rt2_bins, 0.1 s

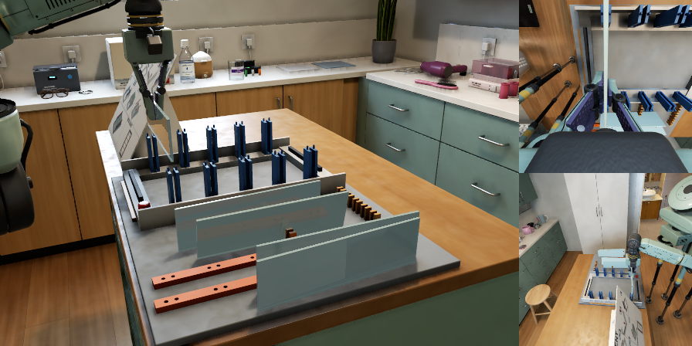R 577 181 190, 0 0 -100, 94 -34 0, 4. Base. Camera 149 -623 405, 60 71 -37, 75 -66 -3

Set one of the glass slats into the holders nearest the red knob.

0 128 128 127 128 128 128 255 128 128 128
